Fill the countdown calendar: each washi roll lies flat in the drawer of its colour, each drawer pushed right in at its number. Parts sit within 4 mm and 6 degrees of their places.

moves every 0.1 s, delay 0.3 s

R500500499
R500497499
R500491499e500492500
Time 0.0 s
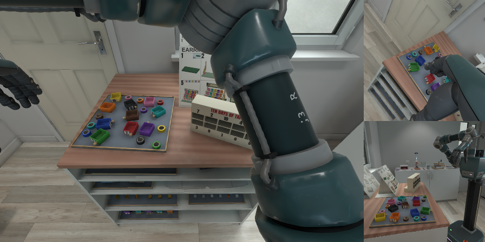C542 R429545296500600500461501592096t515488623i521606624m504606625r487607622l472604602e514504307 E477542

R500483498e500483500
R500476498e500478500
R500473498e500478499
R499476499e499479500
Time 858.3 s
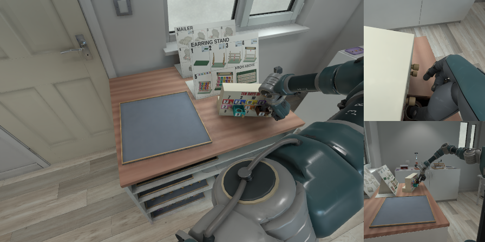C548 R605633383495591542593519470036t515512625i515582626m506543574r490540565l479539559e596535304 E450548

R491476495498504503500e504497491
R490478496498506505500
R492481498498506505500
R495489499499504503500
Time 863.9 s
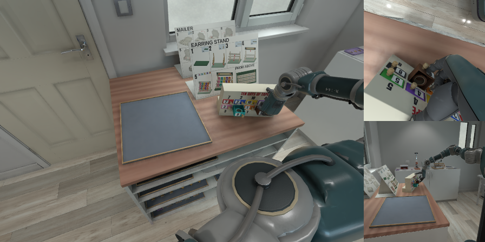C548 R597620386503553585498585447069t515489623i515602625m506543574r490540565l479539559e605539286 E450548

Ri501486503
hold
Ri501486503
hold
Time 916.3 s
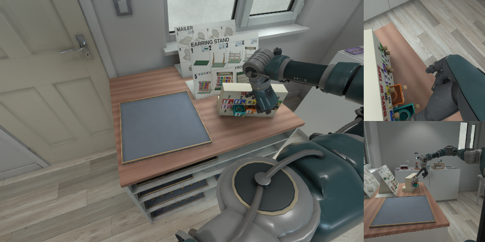C548 R580611373498587550571536440065t515493624i515601625m507544574r490540566l478539559e602541296 E450548

R491502507504515511500
R491503507505515510500
R491504507506515510500
R491504507506515509500
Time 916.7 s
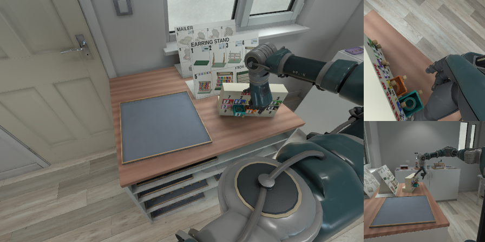C548 R576610377495584554550549429065t515493624i515601625m507544574r490540566l478539559e601544298 E450548

R492504507506515509500
R492505507507515508500
R493505507508515508500
R493504505507513506500
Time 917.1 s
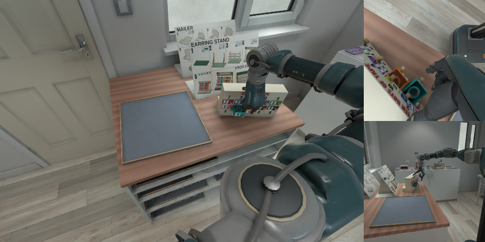C548 R572612380496579561525560424065t515493624i515601625m507544574r490540566l478539559e601547298 E450548

R495502504505509505500e500507501
R496501502503505503500
R498501500501502501500
hold
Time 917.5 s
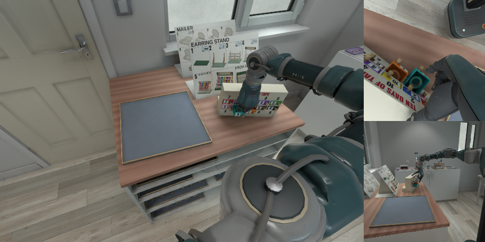C548 R570614384502572569502569428065t515493624i515601625m507544574r490540566l478539559e601548298 E450548

hold
hold
R500502499501500500500
R500506499502500500500
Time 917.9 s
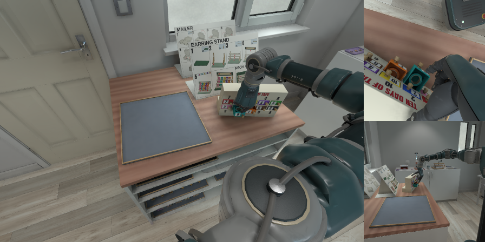C548 R569615385503571571497571429065t515493624i515601625m507544574r490540566l478539559e602549298 E450548

R500510499503500500500
R499512498504500499500
R500512498505500499500
R500513498504500500500t500505501
R500512499503499500500t500509502
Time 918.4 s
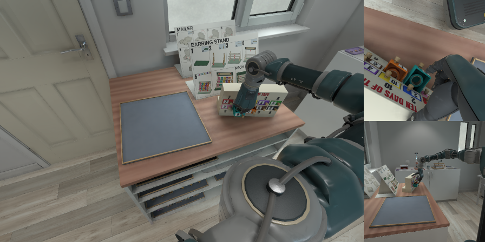C548 R569617385503569573497573431066t515491624i515601625m507544574r490540566l478539559e602549297 E450548

R499510499503500500500t501513504
R499506500503500500500t501518505
R500503501503500499500t500520506
R500500501502500499500t500524506
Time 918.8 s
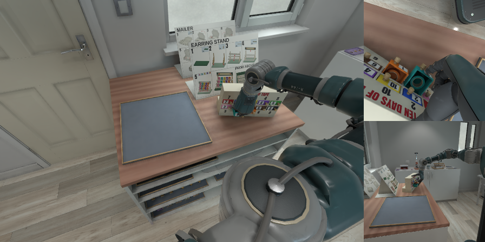C548 R569621385503563578498578437077t514481620i515601625m507544574r490540566l478539559e603549296 E450548

R499500501501500499500t501525506
R499500501502500500500t500525506
R499501501502500500500t500525505i500496501
Rt500525505i500494502
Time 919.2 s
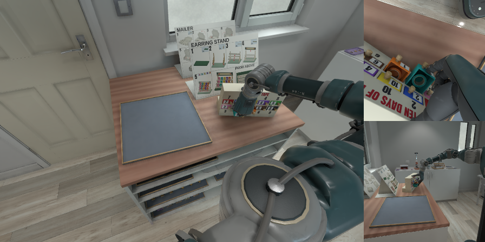C548 R569621386503558582498582442075t515483621i515603625m507544574r490540566l478539559e604549294 E450548

Rt500525504i500492502
Rt501526504i501490503
Rt501527504i501490503
Ri501490503
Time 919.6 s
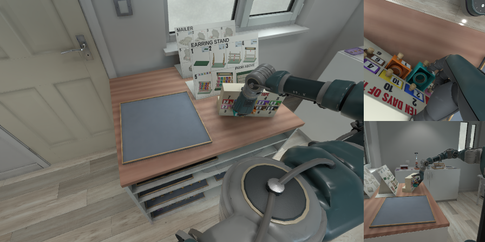C548 R569620386503555583498583445073t515488623i515606623m507544574r490540566l478539559e604549294 E450548

Rt500527504i500489503
Ri501489503
Rt500528504i501489503
Ri501489503
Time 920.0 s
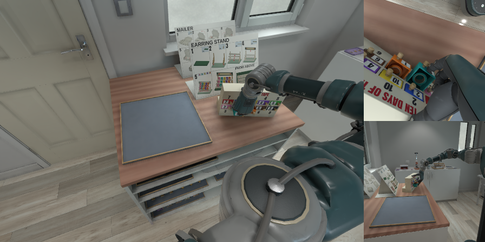C548 R569620386503555583498583445070t515489623i515604624m507544574r490540566l478539559e604549294 E450548

hold
Rt500529504
Ri501490502
hold
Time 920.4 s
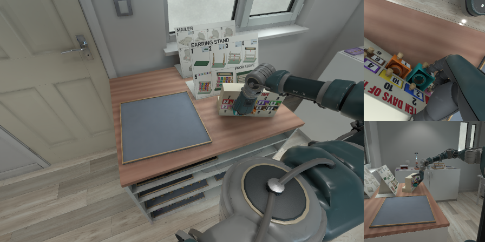C548 R569620386503555583498583445069t515489623i515601625m507544574r490540566l478539559e604549294 E450548

hold
R500505501501500499500t499529504i500493502
R500505501503500499500t499530504
R499505501504500500500
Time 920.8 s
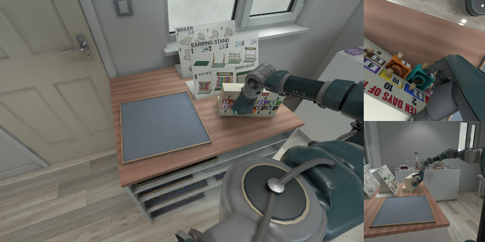C548 R569620386503555583498583445067t515489623i515599626m507544574r490540566l478539559e604549294 E450548

R499505501503500500500i501492502
hold
R499505500i501493501
Rt500529503i501494501
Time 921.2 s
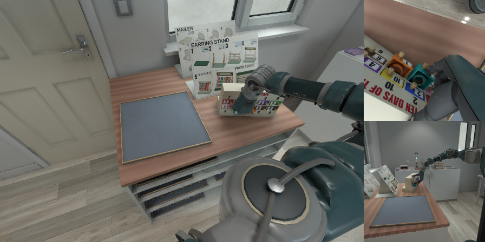C548 R569620387503552585498585448066t515491624i515600626m507544574r490540566l478539559e604549293 E450548

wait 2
R499505501502500499500i501496500
R499505501503500499500i501496500
R500505501504500499500i501497500
R500505501504500499500i501499499
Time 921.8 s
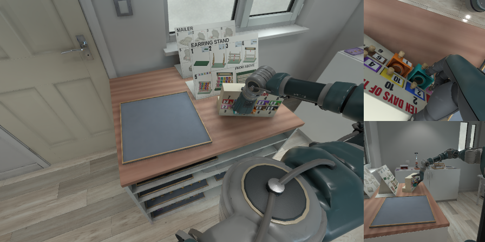C548 R569620387503551586498586449066t515491624i515598626m507544574r490540566l478539559e604549293 E450548

Rt500529503i501500499
R499504500i500502499
Ri500503498
Ri500504498
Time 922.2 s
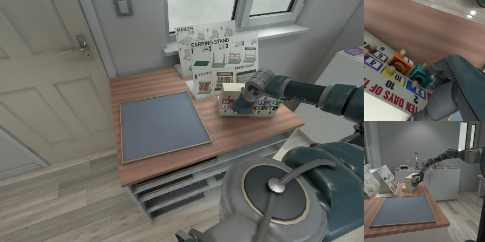C548 R569620388504546588498589454065t515492624i515599626m507544574r490540566l478539559e605549292 E450548

R499504499498500500500i500504498
R500502499494500500500i500504497e498502505
R500499499491500500500t499525503i500507497
R499494500490500500500t500524503i500504498
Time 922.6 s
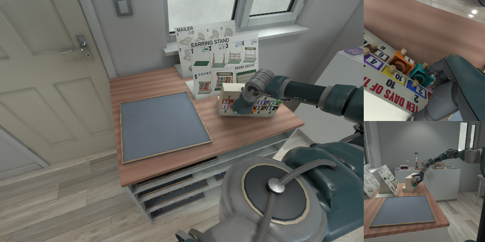C548 R569620388504546589499589454065t515493624i515601625m507544574r490540566l478539559e605549292 E450548

R499491500490500500500t500521503i500500501
R499490500491500500500t500517502i500497502
R498491498493500500500t501512502
R498495498t501507501i500498501
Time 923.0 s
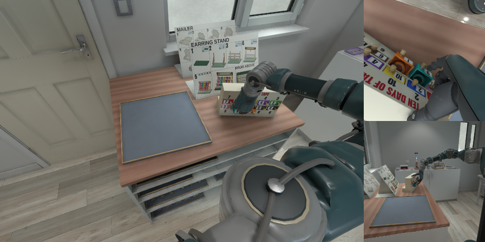C548 R569617388503555584498584445061t514499626i515607623m507544574r490540566l478539559e604549294 E450548

Rt501501500
Rt500497499
Rt500494499
Rt500492499
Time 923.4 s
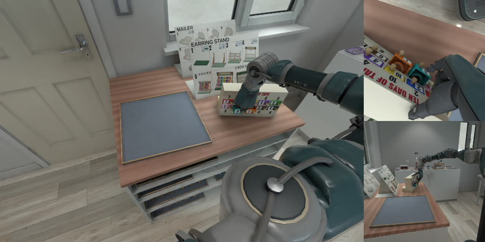C548 R569614387503561579498580439052t515507627i515603625m507544574r490540566l478539559e603548295 E450548

Rt500491498i500497501
Rt500496498i500493501
Ri500494501
Ri500496500
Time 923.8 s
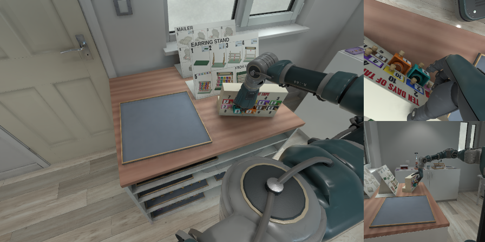C548 R569614387503561579498579439060t515499626i515603625m507544574r490540566l478539559e603548295 E450548

R499500499
Rt500501500
R499501499501500500500t500499500i500501500
hold
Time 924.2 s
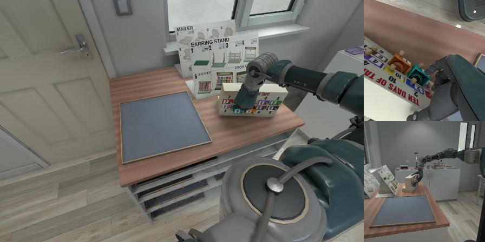C548 R569614387503561579498579439057t515498625i515596626m507544574r490540566l478539559e603548295 E450548

Ri500501500
hold
hold
R500504500501500500500
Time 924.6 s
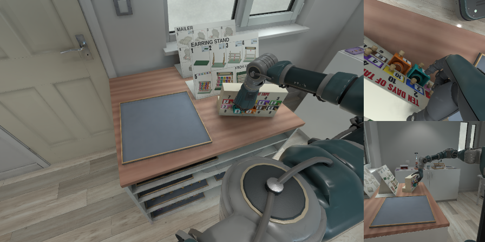C548 R569615387503560580498580440059t515496625i515597626m507544574r490540566l478539559e603548295 E450548

R500508500502500500500
R500511499503500499500
R499512498504500499500
R499513498504500500500t500502500e501506499
R499514498504500500500e500505500
R499513499504500500500t500510502e500503500
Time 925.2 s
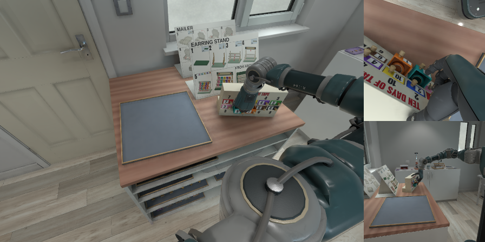C548 R569617387503558581498581442061t515495624i515597626m507544574r490540566l478539559e603548295 E450548

R499511499502500500500t500514503
R499507500502500500500t500518503
R500505500502500499500t500521504
R500504501502500499500t500523503
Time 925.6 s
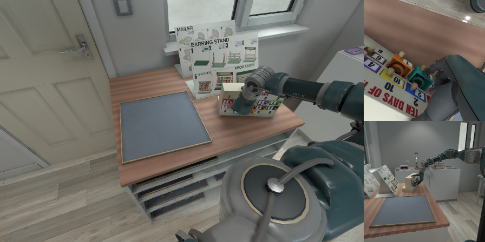C548 R569621388503551586498586449071t515485622i515597626m507544574r490540566l478539559e604549294 E450548

R500503501501500500500t500524503
R500503501502500500500t500525502
Rt499525501i500494501
R500506500501501499500t499524501i500491501
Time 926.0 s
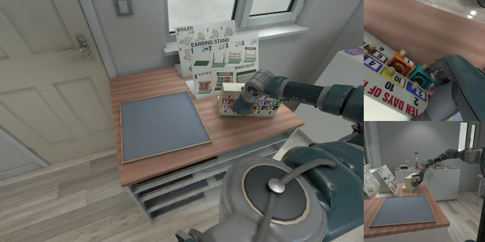C548 R569621388503546588499589454070t515487622i515600625m507544574r490540566l478539559e604549293 E450548

Rt499523501i500490502
R499507499499500500500i501489502
Ri501488503
Rt499522502i501488503
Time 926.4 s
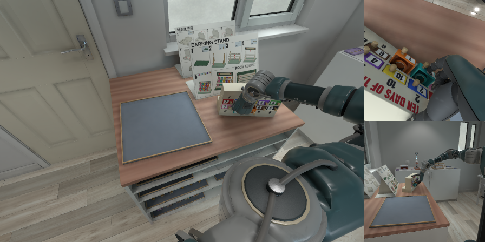C548 R569620389504543590499590457066t515492624i514603624m507544574r490540566l478539559e605549292 E450548

Ri501487503
R500506500501500499500i501487503
R499505501503500499500t499524502i501487502
R499505502504500500500i501487502
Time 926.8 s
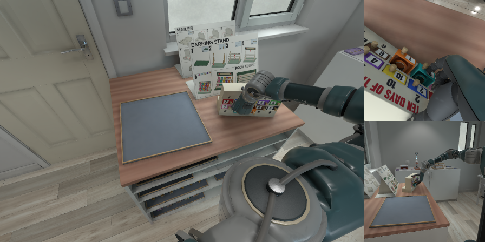C548 R569620389503543590498590457066t515492623i515601624m507544574r490540566l478539559e605549292 E450548

R499505502504500500500i501487502
R499504502i501486502
Rt499524502
Ri501486502
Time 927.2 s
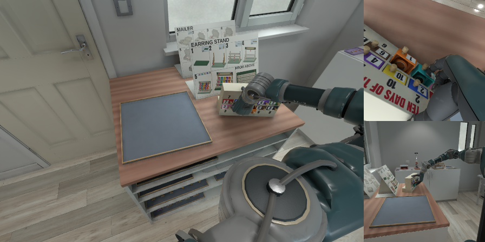C548 R569620389503540592499592460065t515491623i515599625m507544574r490540566l478539559e605550292 E450548

hold
R499504501501500499500t499525503i501485502
R499504501502500499500t498524503
R499504502503500499500
R499504502504500499500i501485502
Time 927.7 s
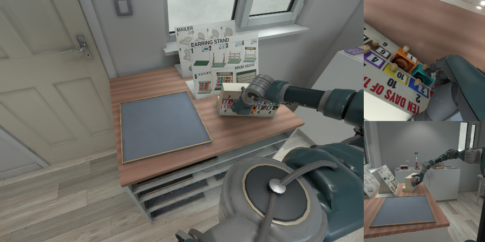C548 R569620390503538592498592462065t515492623i515599625m507544574r490540566l478539559e605550291 E450548

R499504502504500500500
hold
hold
R499503501501500499500t499526503
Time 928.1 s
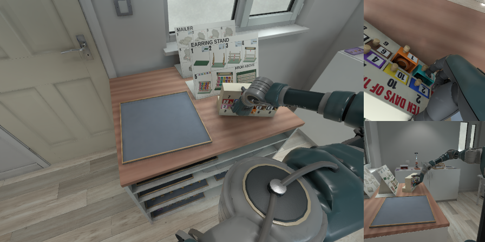C548 R569621390504534594499594466065t514491623i515597625m507544574r490540566l478539559e605550291 E450548

Ri502487502
Rt500527503
hold
R499504502502500499500t500528502
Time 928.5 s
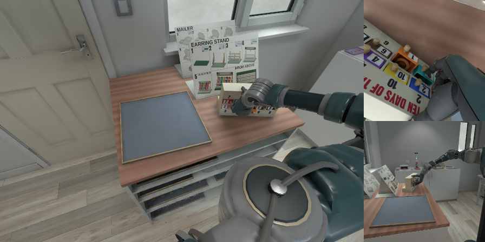C548 R569621390504533594499594467065t514491624i515596625m507544574r490540566l478539559e605551290 E450548

R499505502504500499500
R499505503505500499500t500529502
R499505503505500499500
R500505502505500499500i501488501
R500506503506500499500t499529502
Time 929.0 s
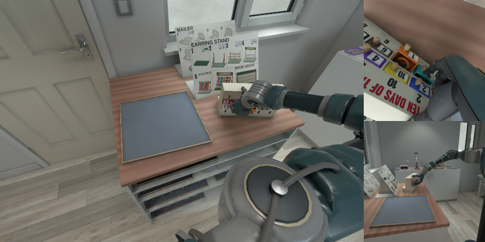C548 R569621391504530595499596470064t515491624i515596626m507544574r490540566l478539559e606551290 E450548

R500506503506500499500
R500505502505500499500i500490501
R499505501503500499500
R499504501
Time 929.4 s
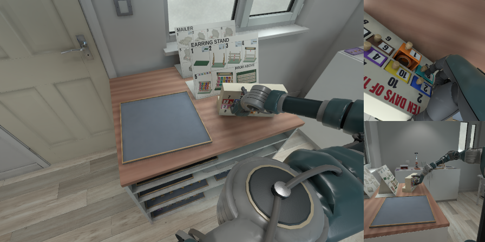C548 R569621392504522597499598478063t515492624i515595626m507544574r490540566l478539559e606553289 E450548

Rt499530502i501491502
Ri501492502
hold
R499504499499500500500
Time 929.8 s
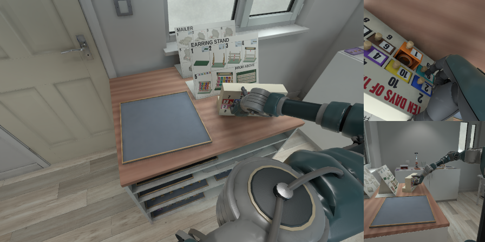C548 R569621392504519598500598481063t514492624i515595626m507544574r490540566l478539559e606555289 E450548

R499502498497500500500t499527503i501495501
R499496497495500500500i501497501
R499490498494500499500t499526503i500499501
R499488499494500499500t500523502i500503500
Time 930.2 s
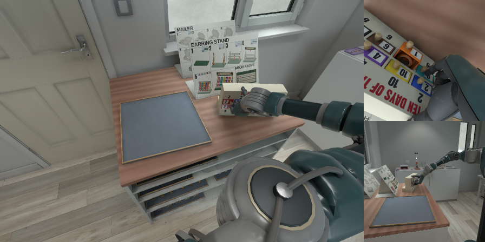C548 R569621392504520598499598480062t514492624i515594627m507544574r490540566l478539559e606555289 E450548

R498490499494500500500t500517501i499506498
R498494499t500511500i499506498
Rt500505500
R499500498t500501500
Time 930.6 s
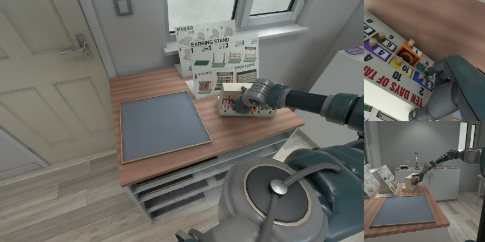C548 R569617391504527596499596473048t514507627i516594627m507544574r490540566l478539559e606551288 E450548

Rt500497500
R499500498t500495499
R499497496t500493499
R499494492t500490499
